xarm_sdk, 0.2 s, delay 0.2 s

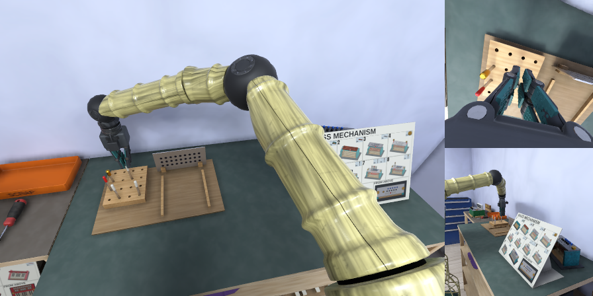R 751 311 121, 0 0 -100, 11 -99 0, 9. Base. Head -5 41. Camera 134 -8 693, 75 -7 -65, -9 -100 0
arm.set_servo_cartesian([750.7, 311.5, 121.4, 180.0, -0.1, 6.5])
arm.set_gripper_position(69)
base.move(0.0, 0.0, 0.0)
head.move(-5.2, 40.8)

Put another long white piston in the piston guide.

arm.set_servo_cartesian([750.9, 310.5, 142.6, 180.0, -0.2, 6.5])
arm.set_gripper_position(62)
